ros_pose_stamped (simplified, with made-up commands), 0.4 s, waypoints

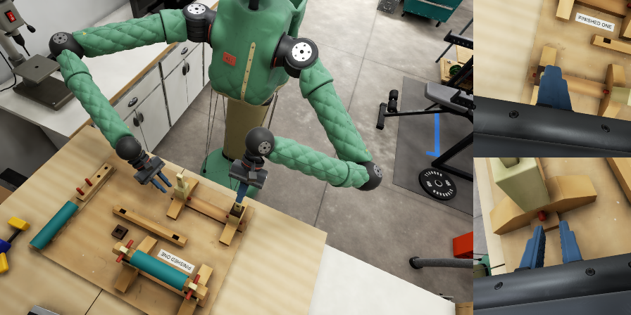R 726 -40 74, 9 70 -71, 99 -13 -1, 21. L 718 257 242, 54 2 -84, 3 -100 -1, 0. Base. Camera 1084 325 1018, -54 -15 -83, -40 91 10
right_pose: {position: {x: 0.7260, y: -0.0403, z: 0.0737}, orientation: {x: -0.696, y: -0.607, z: -0.285, w: 0.256}}
right_gripper: {position: 0.0207}
left_pose: {position: {x: 0.7184, y: 0.2570, z: 0.2422}, orientation: {x: -0.960, y: -0.013, z: -0.279, w: 0.007}}
left_gripper: {position: 0.0000}
base: {forward: 0.0000, left: 0.0000, turn_left: 0.000}

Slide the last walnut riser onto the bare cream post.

right_pose: {position: {x: 0.7648, y: -0.0508, z: 0.0909}, orientation: {x: -0.792, y: -0.493, z: -0.295, w: 0.208}}
right_gripper: {position: 0.0580}
left_pose: {position: {x: 0.7189, y: 0.2585, z: 0.2426}, orientation: {x: -0.960, y: -0.013, z: -0.279, w: 0.007}}
base: {forward: -0.0001, left: -0.0001, turn_left: -0.001}
